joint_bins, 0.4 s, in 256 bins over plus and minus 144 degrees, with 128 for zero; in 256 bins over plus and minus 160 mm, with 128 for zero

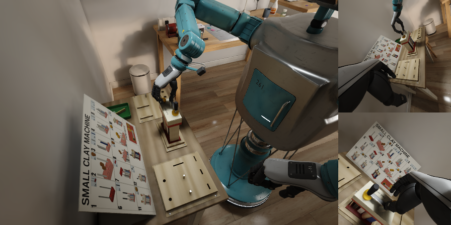R joints 124 38 -113 119 66 -70 88, 509 -139 222, 0 0 -100, 100 -3 0, 24, tips 15 27 125, 23 66 125, 7 66 125. L joints 97 85 -74 129 100 -65 -1, 400 280 253, 0 0 -100, -69 72 0, 35, tips 15 -12 125, 15 -81 126, 7 -43 74. Torso joints 283. Base. Camera 658 339 667, -22 -65 -72, -94 35 -3

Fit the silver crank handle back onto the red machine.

128 128 128 128 129 127 128 66 128 128 128 128 128 128 128 128 128 128 128 128 128 128 128 128 94 128 128 128 128 128 128 128 128 128 128 128 128 128
